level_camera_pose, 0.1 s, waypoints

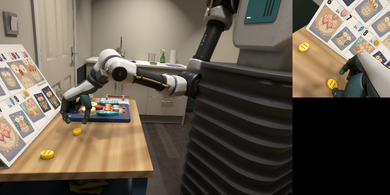R -207 253 525, 0 100 0, -99 -1 -15, 20, tips 15 22 124, 15 71 125, 6 43 74, -10 40 66, -22 39 59. Base. Camera 305, 3 28 96, 100 -9 0
R448563381500600500401499485020t500500500i500500500m500500500r500500500l500500500 B500500500

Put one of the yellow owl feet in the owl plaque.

R448564381499600500401499485020t500501500i500499500r500500499 B500499500
